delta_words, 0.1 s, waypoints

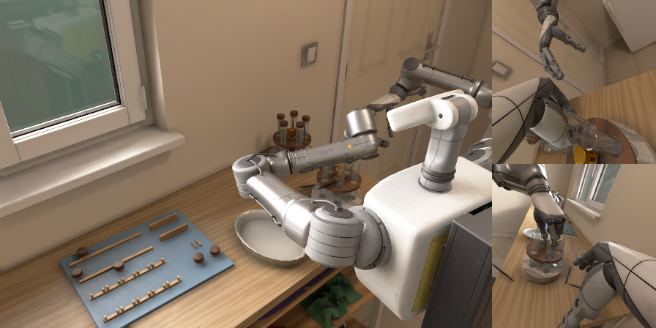R 458 774 1408, -12 93 -35, -97 -18 -16, 104, tips 9 -10 133, 25 112 135, 6 113 135, -11 113 131. L 340 790 1267, -16 98 14, -34 8 -94, 6, tips 17 -39 132, 16 -74 135, 7 -49 68, -11 -47 60. Base. Camera 1799, 0 54 84, 100 1 0

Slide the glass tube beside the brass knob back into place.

R right 0 tipaway 0t500500500i500500500m500500500r500500500 L right 3 down 9 near 1 tipnear 1 close 6t505462480i510548476m500499500r500500500 B500500499
